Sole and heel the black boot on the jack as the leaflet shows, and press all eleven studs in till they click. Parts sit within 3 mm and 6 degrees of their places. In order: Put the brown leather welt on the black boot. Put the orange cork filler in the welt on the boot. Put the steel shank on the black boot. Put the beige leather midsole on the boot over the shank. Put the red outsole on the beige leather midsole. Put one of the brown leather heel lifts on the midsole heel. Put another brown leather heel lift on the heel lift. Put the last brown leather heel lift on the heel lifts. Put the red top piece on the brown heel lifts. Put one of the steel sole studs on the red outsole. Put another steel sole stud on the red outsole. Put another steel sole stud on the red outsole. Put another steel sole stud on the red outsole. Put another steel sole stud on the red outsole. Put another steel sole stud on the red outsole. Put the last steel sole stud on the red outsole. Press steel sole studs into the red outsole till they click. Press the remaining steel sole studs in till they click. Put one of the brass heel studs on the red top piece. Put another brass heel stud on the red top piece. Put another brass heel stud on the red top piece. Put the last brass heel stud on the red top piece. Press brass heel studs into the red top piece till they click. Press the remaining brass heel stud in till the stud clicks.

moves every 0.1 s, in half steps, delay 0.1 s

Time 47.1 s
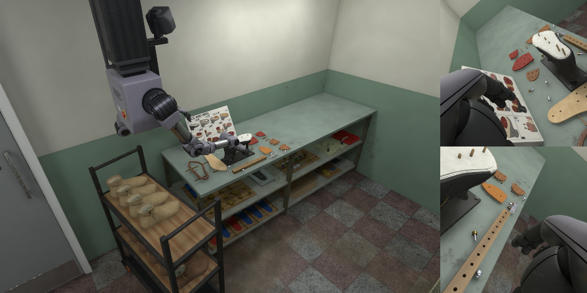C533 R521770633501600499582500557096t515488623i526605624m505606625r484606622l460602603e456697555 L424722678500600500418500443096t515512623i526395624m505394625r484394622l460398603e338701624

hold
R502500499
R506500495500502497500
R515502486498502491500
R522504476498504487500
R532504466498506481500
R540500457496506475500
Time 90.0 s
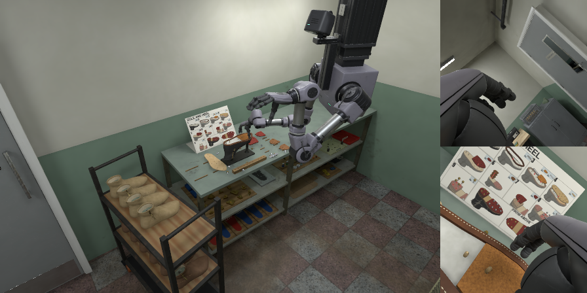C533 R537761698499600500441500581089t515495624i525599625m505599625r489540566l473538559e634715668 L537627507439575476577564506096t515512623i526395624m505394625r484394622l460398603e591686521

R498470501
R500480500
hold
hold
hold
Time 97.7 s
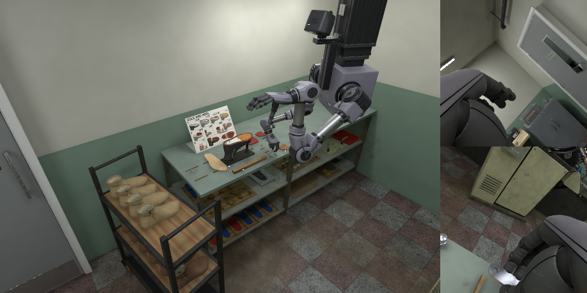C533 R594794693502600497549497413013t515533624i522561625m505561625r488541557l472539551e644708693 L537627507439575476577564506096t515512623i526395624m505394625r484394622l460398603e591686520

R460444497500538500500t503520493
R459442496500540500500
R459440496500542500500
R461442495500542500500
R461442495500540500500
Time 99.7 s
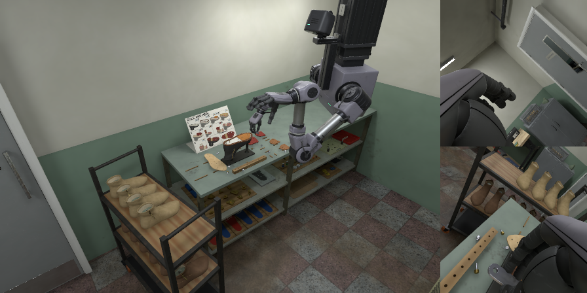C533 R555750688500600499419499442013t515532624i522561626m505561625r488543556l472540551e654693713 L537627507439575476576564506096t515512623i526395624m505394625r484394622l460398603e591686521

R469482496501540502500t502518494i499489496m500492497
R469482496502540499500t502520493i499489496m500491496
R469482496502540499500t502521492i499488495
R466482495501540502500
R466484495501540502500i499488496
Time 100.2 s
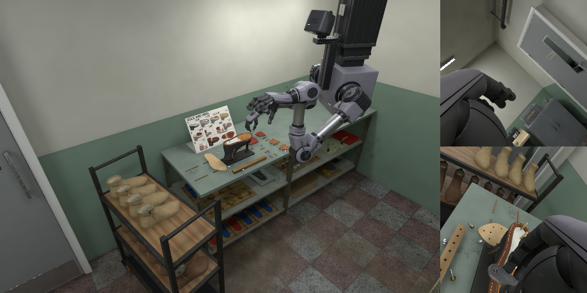C533 R547745687499600499404499474013t515533624i522560625m505560625r488543556l472540551e651703701 L537627507439575476576564506096t515512623i526395624m505394625r484394622l460398603e591686521

R466488495503540500500
R465490494503540500500
R465496494503540500500
R464498495501538502500
R461504495500540500500
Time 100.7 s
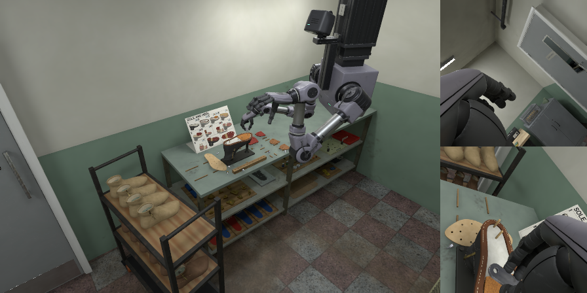C533 R539743686499600500400499506013t515533624i522560626m505561625r488543556l472540551e645710687 L537627507439575476576564506096t515512623i526395624m505394625r484394622l460398603e591686521

R461506495502540499500
R461510495503540500500
R462512493501538502500
R461514495501540502500
R461512495503538500500
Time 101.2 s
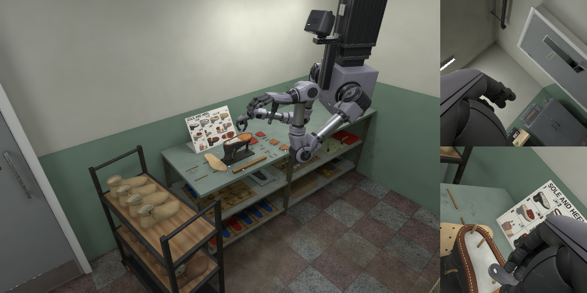C533 R529745685498600500408499540013t515533624i522560626m505561625r488543556l472540551e633714670 L537627506439575476576564506096t515512623i526395624m505394625r484394622l460398603e591686521

R461512495503540500500
R461512495501540502500
R461514495501540502500
R461512495501538502500
R464512495501536502500
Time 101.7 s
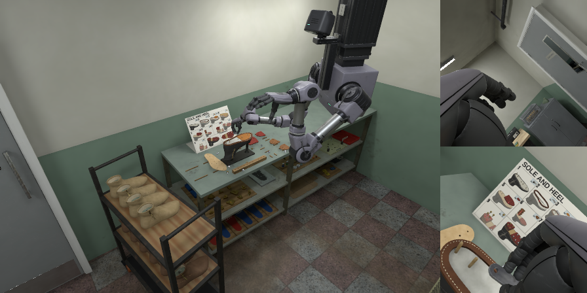C533 R519748684498600502428498570013t515533624i522560626m505561625r488543556l472540551e620713658 L537627507439575476576564506096t515512623i526395624m505394625r484394622l460398603e591686521

R469512496501532502500
R478522497501524502500
R483530498500516500500t503513496i499491497m500494498
R492532499500510500500
R496522501t503515495i499490496
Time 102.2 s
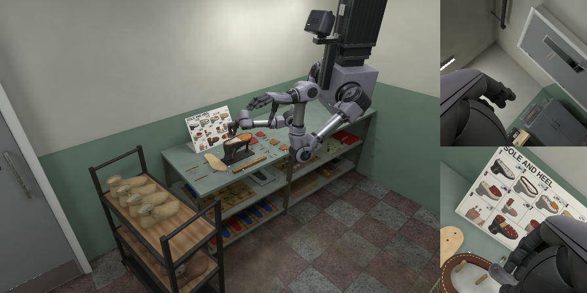C533 R512755683498600502446497584013t516533624i522561626m505561625r488543556l472540551e608708653 L537627507439575476576564506096t515512623i526395624m505394625r484394622l460398603e591686521

R500512500t502514496i499491497
hold
hold
hold
R500502500502498496500
R499502498507498492500
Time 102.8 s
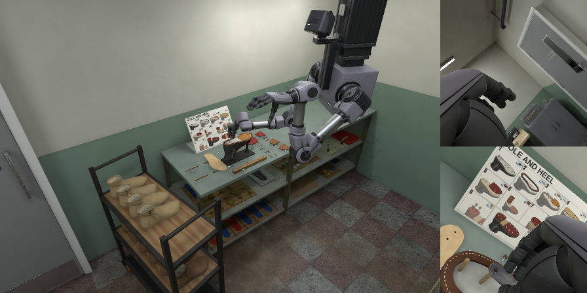C533 R512756683498600502447497584013t516532624i522560625m505560625r488543556l472540551e608708653 L537627507439575476577564506096t515512623i526395624m505394625r484394622l460398603e591686521

R496502498507498490500
R498504497506498491500
R498502497506498491500
R498504497506498491500
R498502497505498494500t501514495
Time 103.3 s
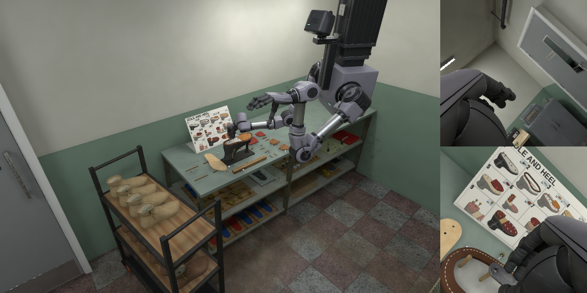C533 R512757682505600507445497583013t516532624i522560625m505560625r488543556l472540551e605706651 L537627507439575476577564506096t515512623i526395624m505394625r484394622l460398603e591686521

R499502498504498495500
R501504502
R500502503502500499500
R501502504
R500504503
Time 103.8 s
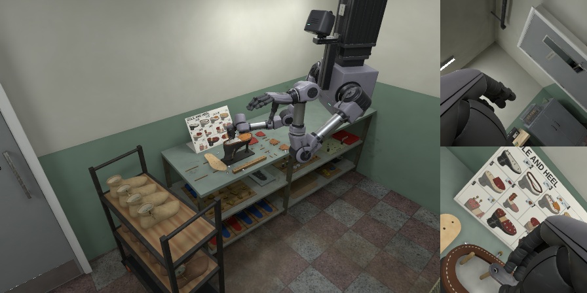C533 R512758683509599511444496583013t515532624i522560625m505560625r488543556l472540551e603705651 L537627507439575476577564506096t515512623i526395624m505394625r484394622l460398603e591686521

R500504503
R500502503
hold
R500502500
R500504500t501515496i499490497
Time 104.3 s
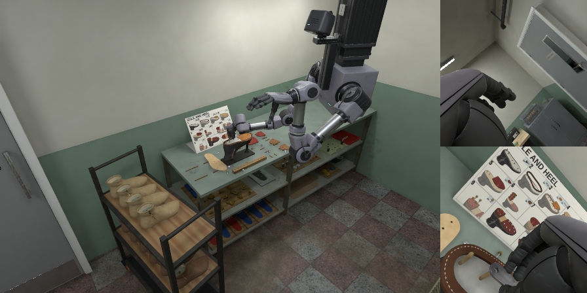C533 R512758683509599511444496583012t515533624i522561626m505559625r488543556l472540551e603705651 L537627507439575476577564506096t515512623i526395624m505394625r484394622l460398603e591686521

R499504498
hold
hold
hold
hold
R502498499
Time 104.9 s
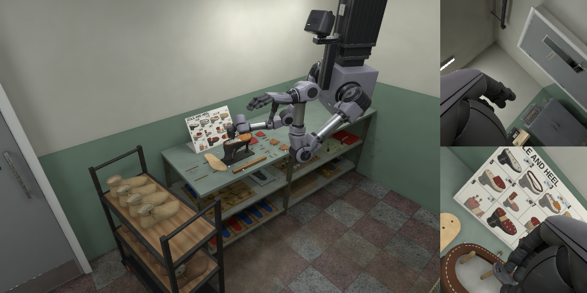C533 R512759683509599511444496583012t514533624i522561626m505559625r488543556l472540551e603705651 L537627507439575476577564506096t515512623i526395624m505394625r484394622l460398603e591686521

R503498500t503514496i499489496
hold
hold
hold
R499500498
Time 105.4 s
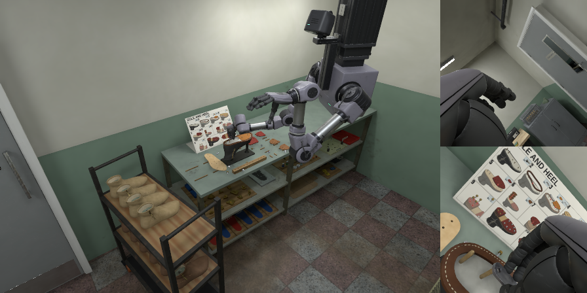C533 R512759683509599511444496583012t514533624i522560626m505559625r488543556l472540551e603705651 L537627507439575476577564506096t515512623i526395624m505394625r484394622l460398603e591686521

R497500500
R496500498
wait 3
R501500502
hold
hold
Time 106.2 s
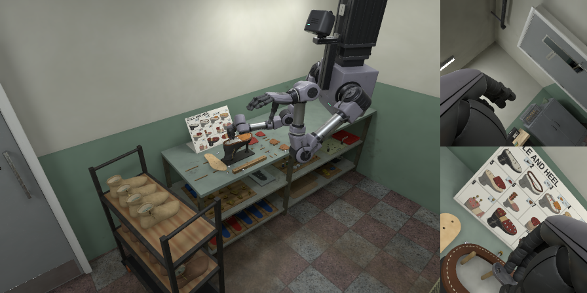C533 R512759683509599511444496583012t514533624i522560626m505559625r488543556l472540551e603705651 L537627507439575476577564506096t515512623i526395624m505394625r484394622l460398603e591686521

R500500500t504515495
hold
hold
R500494500
R500488500
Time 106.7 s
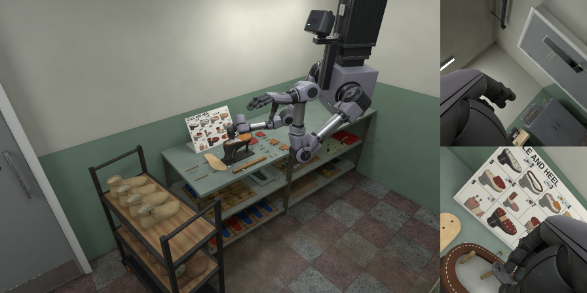C533 R512759683509599511444496583012t516533624i522561626m505559625r488543556l472540551e603705651 L537627507439575476577564506096t515512623i526395624m505394625r484394622l460398603e591686521

R500486500
R500488500
R500492500
R500496500
hold
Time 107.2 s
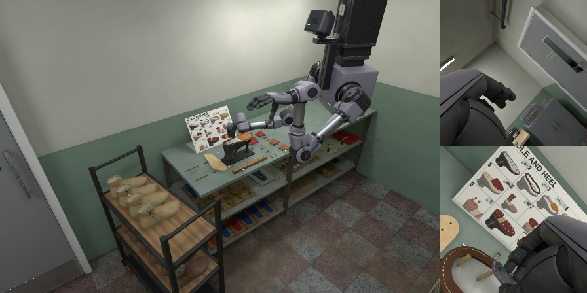C533 R512756683509599511444496583012t516533624i522561626m505559625r488543556l472540551e603705651 L537627507439575476577564506096t515512623i526395624m505394625r484394622l460398603e591686521

hold
hold
R499502498502500496500t501514495
R499504496506500491500
R497506492507498490500
R495506494507498490500
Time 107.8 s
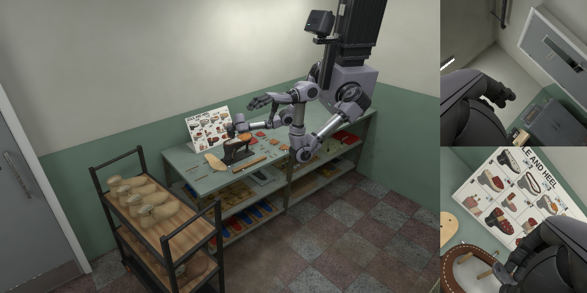C533 R512757682513598513444497583012t515533624i522561626m505559625r488543556l472540551e602704650 L537627507439575476576564506096t515512623i526395624m505394625r484394622l460398603e591686521

R498506497507498492500
R499502498504500495500
R500504500502500496500
R500504503
R500504503
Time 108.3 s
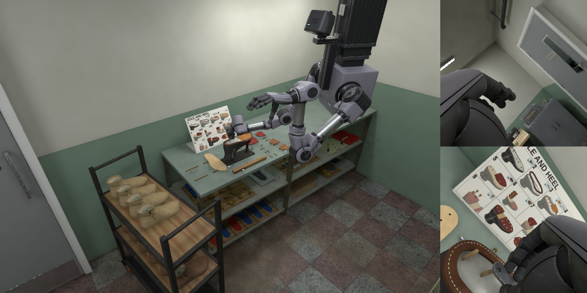C533 R512758682518597517443497582012t515533624i522561626m505559625r488543556l472540551e598702649 L537627507439575476577564506096t515512623i526395624m505394625r484394622l460398603e591686521

R501504504
hold
R500502503
R500502500
R500502500
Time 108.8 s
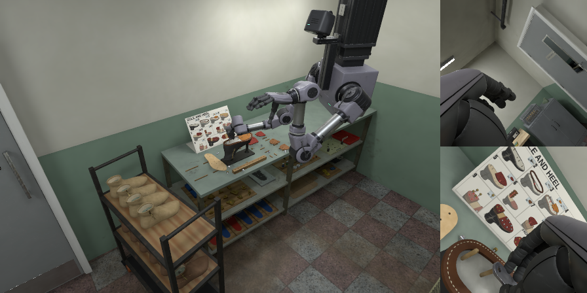C533 R512759683519597517443497582012t515533624i522561626m505559625r488543556l472540551e598702649 L537627507439575476577564506096t515512623i526395624m505394625r484394622l460398603e591686521

R500502500
R500504500
hold
hold
Rt503514496m500497499
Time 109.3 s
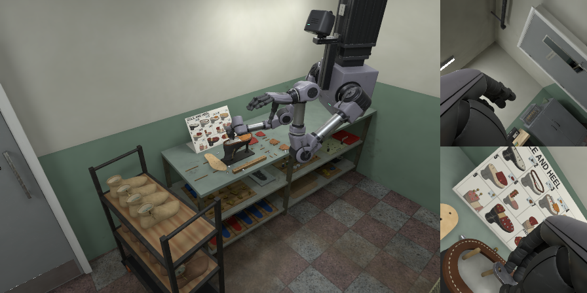C533 R512760683518597517443497582012t515533624i522561626m505559625r488543556l472540551e598702649 L537627507439575476577564506096t515512623i526395624m505394625r484394622l460398603e591686520

hold
hold
R500504500
R500508500
R500512500
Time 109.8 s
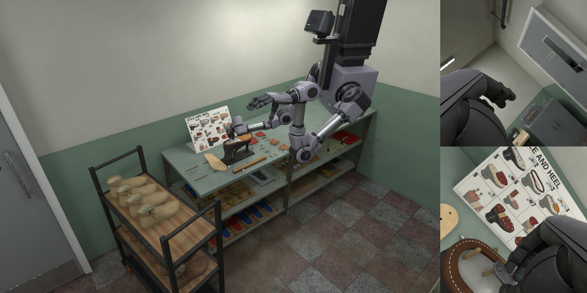C533 R512760683518597517443497582012t515533624i522561626m505559625r488543556l472540551e598702649 L537627507439575476577564506096t515512623i526395624m505394625r484394622l460398603e591686521

R502512499
R502498499t504518494i499487496m500495498
R502498499
hold
Ri499487495
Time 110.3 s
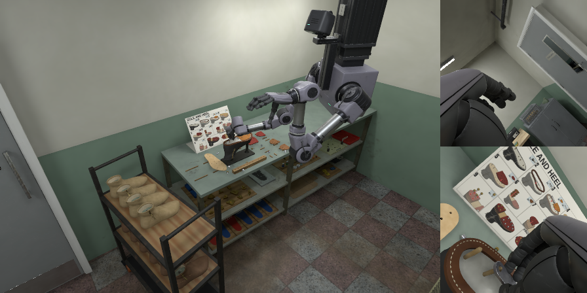C533 R512760683518597517443497582011t515533624i522560626m505559625r488543556l472540551e598702649 L537627507439575476576564506096t515512623i526395624m505394625r484394622l460398603e591686521

hold
hold
R500496500t503514496i499489496m500497499
R500492500t503514495
R500488500
R500484500
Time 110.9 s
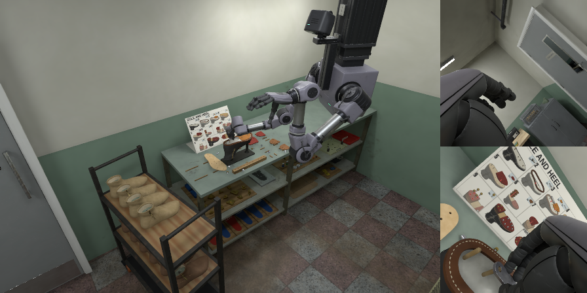C533 R512759683518597517443497582012t516533624i522561626m505559625r488543556l472540551e598702649 L537627507439575476577564506096t515512623i526395624m505394625r484394622l460398603e591686521

R500484500
R500490500
R500494500
hold
hold
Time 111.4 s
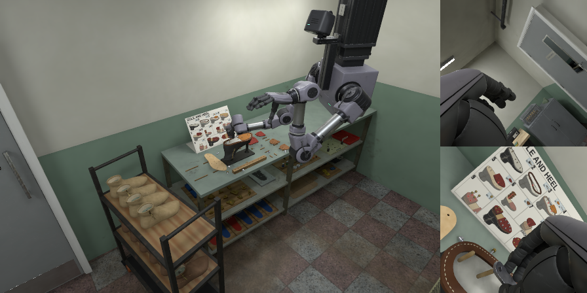C533 R512757683518597517443497582012t516533624i522561626m505559625r488543556l472540551e598702649 L537627507439575476577564506096t515512623i526395624m505394625r484394622l460398603e591686521

hold
R499500498502500499500
R499500498506502498500
R499502498509504496500
R500502497511504494500
R500500497512502493500
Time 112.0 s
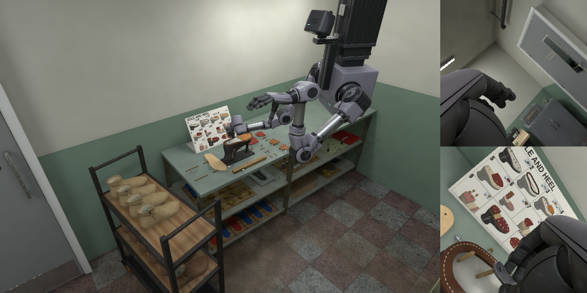C533 R512757683520596520444495582012t516533624i522561626m505559625r488543556l472540551e597701648 L537627507439575476577564506096t515512623i526395624m505394625r484394622l460398603e591686521

R500500497512502493500t501514496i499488496
R499500498512504493500
R499500498511504494500
R499502498508502497500
R499502498506502498500
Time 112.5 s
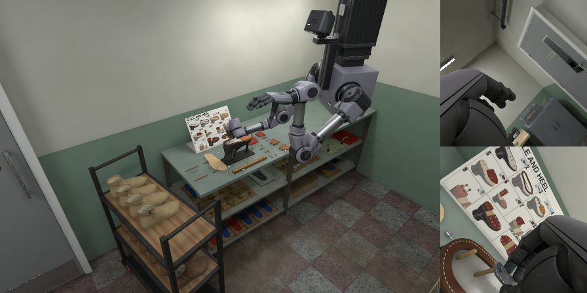C533 R512757682527592530446489583012t514533624i522560626m505559625r488543556l472540551e592697646 L537627507439575476576564506096t515512623i526395624m505394625r484394622l460398603e591686521

hold
hold
hold
Rt504514495
R500500500500502500500
R499502498502506499500
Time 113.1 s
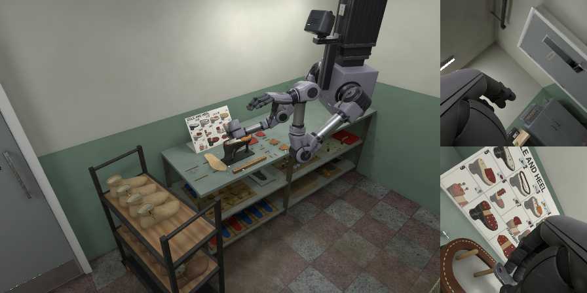C533 R512757682527591531446487583012t514533624i522560626m505559625r488543556l472540551e591696646 L537627507439575476577564506096t515512623i526395624m505394625r484394622l460398603e591686521

R499504498502506499500
R499506498500504500500
R500508500500502500500
R500506500
R498504501
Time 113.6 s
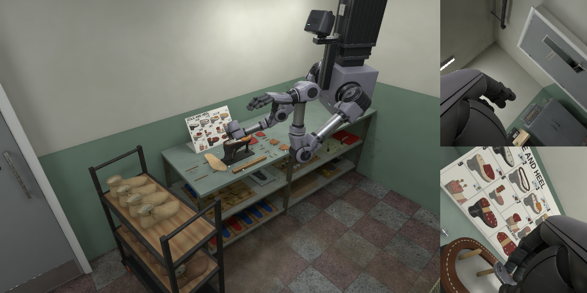C533 R512758682529591531449487585012t515533624i522561626m505558625r488543556l472540551e589694645 L537627507439575476577564506096t515512623i526395624m505394625r484394622l460398603e591686521

R500506500
hold
hold
hold
hold
R500504500
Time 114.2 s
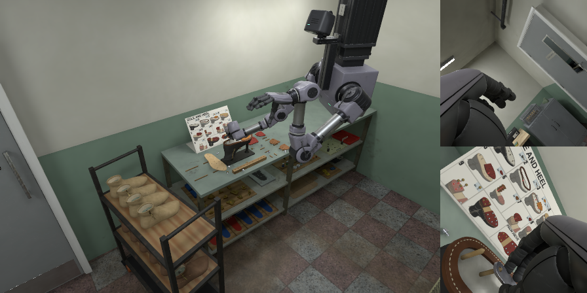C533 R512759682529591531449487585012t515533624i522560626m505558625r488543556l472540551e588693645 L537627507439575476577564506096t515512623i526395624m505394625r484394622l460398603e591686521

R500506500499498498500
R500508500499496498500
R500506500499496498500
R500508500t502514496m500497498
R498508501499498498500
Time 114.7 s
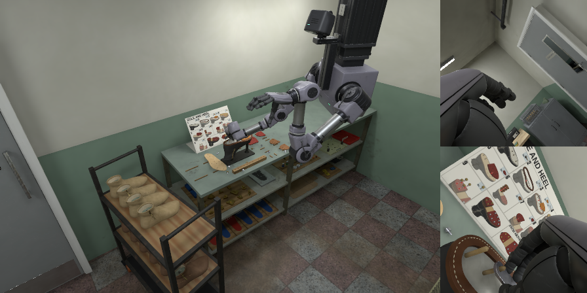C533 R512761682529590531447488584012t516533624i522561626m505558625r488543556l472540551e588693645 L537627507439575476577564506096t515512623i526395624m505394625r484394622l460398603e591686521

R498508501
R500508500
R500506500
R500504500
hold
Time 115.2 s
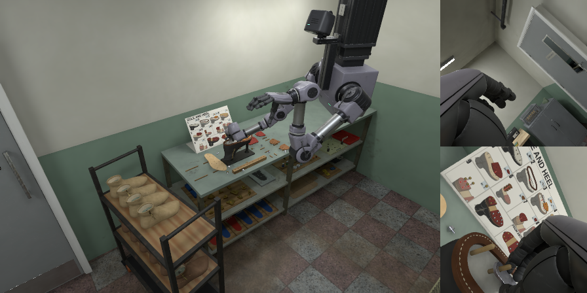C533 R512763682530590531447489584012t515533624i522560626m505559625r488543556l472540551e587692646 L537627507439575476577564506096t515512623i526395624m505394625r484394622l460398603e591686521

hold
hold
R500502500
R500504500
R500506500
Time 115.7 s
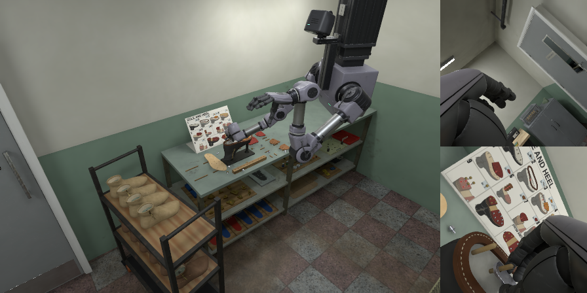C533 R512763682530590531447489584012t515533624i522561626m505559625r488543556l472540551e587692646 L537627507439575476577564506096t515512623i526395624m505394625r484394622l460398603e591686521

R500508500
hold
R500500500
Rt502516495i499487495m500496498
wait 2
Rt503516495
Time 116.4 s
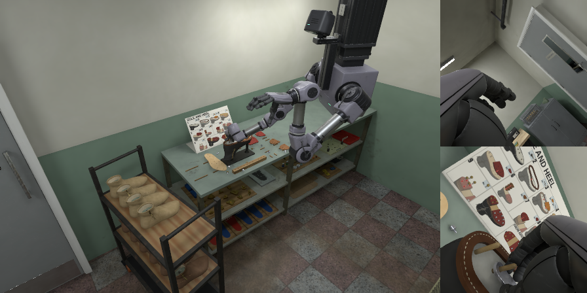C533 R512764682530590531447489584012t515533624i522560626m505559625r488543556l472540551e586691646 L537627507439575476577564506096t515512623i526395624m505394625r484394622l460398603e591686521

hold
Rt503515495
Rt501507498i500494498m500498499
Rt499500500i500501500m500501500
Rt500499500
Rm500501500
Rt500499500i500500499m500502500
Rt500498500i500501500m500502500
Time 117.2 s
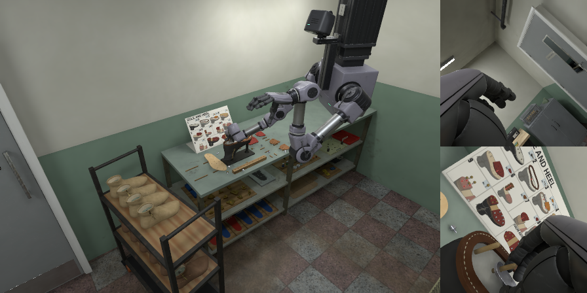C533 R512764682530590531447489584015t514531624i522562626m505560625r488543556l472540551e586691646 L537627507439575476577564506096t515512623i526395624m505394625r484394622l460398603e591686521

Rt500496500i500504500m500504500
Rt500495500
Ri500502500
Rt501497500
hold
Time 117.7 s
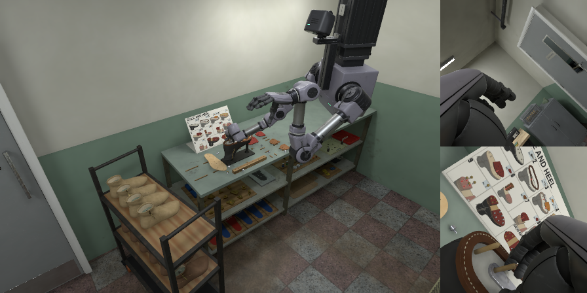C533 R512764682530590531447489584023t514527624i522566626m505564625r488543556l472540551e586691646 L537627507439575476577564506096t515512623i526395624m505394625r484394622l460398603e591686521

hold
R500496500
R500490500
R500480500t500501500i500501500m500501500r500499502l500499501
R500470500r500499505l500499504
R500462500r500497507
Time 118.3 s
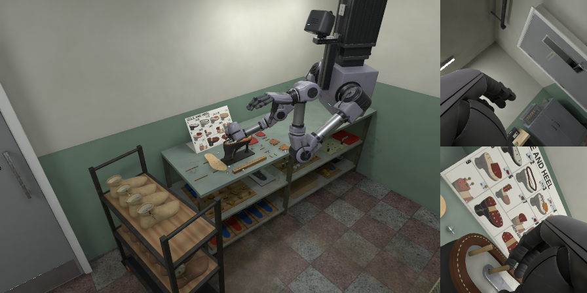C533 R512761682530590531447489584024t515527624i522566626m505564625r488542557l472540551e587693646 L537627507439575476577564506096t515512623i526395624m505394625r484394622l460398603e591686520

R502458499i500499500m500501501r500498507l500499505
R502462499i500499500r500499505l500499504
R500470500r500500503l500499504
R500482500t500500501l500499503
hold
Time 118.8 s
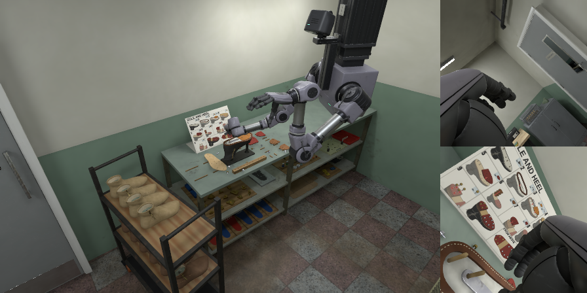C533 R512752682530590531447489584023t515527624i522566626m505566626r489540565l473538559e591696645 L537627507439575476577564506096t515512623i526395624m505394625r484394622l460398603e591686520

hold
hold
R500500503501502502500t500501500
R512500516500506503500t500497500i500503500m500503500
R527498532498512507500t500494500i501507500m500507500
R543500553494520509500t500490500i501510500m500510500
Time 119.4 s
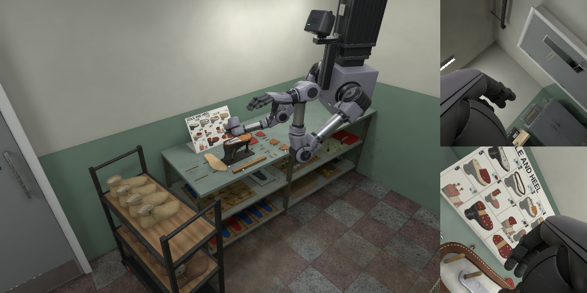C533 R512752683529591530448488585024t515527625i522566626m505566626r489540566l473538559e592697646 L537627506439575476576564506096t515512623i526395624m505394625r484394622l460398603e591686521

R554500567494528512500t500489500i501511500m500511500
R566500580494534515500t500489500i501511500m500511500
R575498589493538518500t500489500i501511500m500511500
R577498592493540518500t500489500i501511500m500511500
R575498591492540516500t500489500i501510500m500511500
